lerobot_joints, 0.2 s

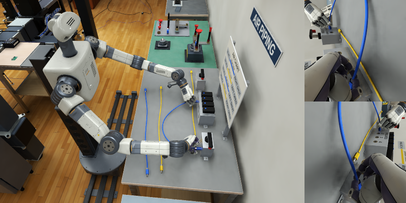R joints 51 27 -25 49 78 -61 -120, 758 -295 885, 71 -4 -71, -3 100 -9, 0, tips 19 37 104, 19 53 106, 7 45 62, -10 42 56, -22 41 51. L joints 56 14 -48 56 67 -46 -91, 761 62 884, 71 3 -71, 4 99 9, 0, tips 20 -36 104, 20 -52 106, 7 -45 63, -10 -42 56, -22 -42 51. Torso joints 708. Base. Camera 599 -877 1895, -9 68 -73, 99 10 -4
{"right_j1.pos": 51.2, "right_j2.pos": 27.3, "right_j3.pos": -25.0, "right_j4.pos": 48.9, "right_j5.pos": 77.6, "right_j6.pos": -61.2, "right_j7.pos": -119.7, "right_grip.pos": 0, "right_thumb_x.pos": 18.8, "right_thumb_y.pos": 36.7, "right_thumb_z.pos": 104.0, "right_index_x.pos": 19.4, "right_index_y.pos": 52.9, "right_index_z.pos": 106.0, "right_middle_x.pos": 6.9, "right_middle_y.pos": 45.0, "right_middle_z.pos": 62.5, "right_ring_x.pos": -10.1, "right_ring_y.pos": 42.2, "right_ring_z.pos": 56.1, "right_little_x.pos": -21.7, "right_little_y.pos": 41.4, "right_little_z.pos": 51.2, "left_j1.pos": 55.8, "left_j2.pos": 14.1, "left_j3.pos": -48.4, "left_j4.pos": 55.7, "left_j5.pos": 66.6, "left_j6.pos": -45.7, "left_j7.pos": -90.7, "left_grip.pos": 0, "left_thumb_x.pos": 19.7, "left_thumb_y.pos": -36.2, "left_thumb_z.pos": 104.2, "left_index_x.pos": 19.8, "left_index_y.pos": -51.8, "left_index_z.pos": 105.5, "left_middle_x.pos": 6.8, "left_middle_y.pos": -44.5, "left_middle_z.pos": 62.9, "left_ring_x.pos": -9.7, "left_ring_y.pos": -41.8, "left_ring_z.pos": 56.3, "left_little_x.pos": -21.9, "left_little_y.pos": -41.9, "left_little_z.pos": 50.6, "t1.pos": 708.5, "forward.pos": 0.0, "left.pos": 0.0, "turn_left.pos": 0.0}

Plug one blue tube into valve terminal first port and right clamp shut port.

{"right_j1.pos": 51.6, "right_j2.pos": 27.1, "right_j3.pos": -24.9, "right_j4.pos": 48.5, "right_j5.pos": 77.6, "right_j6.pos": -61.1, "right_j7.pos": -119.9, "right_grip.pos": 0, "right_thumb_x.pos": 18.3, "right_thumb_y.pos": 44.4, "right_thumb_z.pos": 101.8, "right_index_x.pos": 20.5, "right_index_y.pos": 45.2, "right_index_z.pos": 102.8, "right_middle_x.pos": 6.9, "right_middle_y.pos": 45.0, "right_middle_z.pos": 62.9, "right_ring_x.pos": -10.2, "right_ring_y.pos": 42.5, "right_ring_z.pos": 55.8, "right_little_x.pos": -21.2, "right_little_y.pos": 41.2, "right_little_z.pos": 51.4, "left_j1.pos": 56.2, "left_j2.pos": 13.6, "left_j3.pos": -48.2, "left_j4.pos": 54.2, "left_j5.pos": 67.0, "left_j6.pos": -45.3, "left_j7.pos": -91.7, "left_grip.pos": 0, "left_thumb_x.pos": 18.4, "left_thumb_y.pos": -44.5, "left_thumb_z.pos": 101.6, "left_index_x.pos": 20.7, "left_index_y.pos": -44.5, "left_index_z.pos": 103.0, "left_middle_x.pos": 6.8, "left_middle_y.pos": -44.6, "left_middle_z.pos": 62.8, "left_ring_x.pos": -10.7, "left_ring_y.pos": -42.8, "left_ring_z.pos": 55.3, "left_little_x.pos": -21.5, "left_little_y.pos": -41.9, "left_little_z.pos": 50.5, "t1.pos": 708.7, "forward.pos": 0.0, "left.pos": -0.1, "turn_left.pos": 0.0}
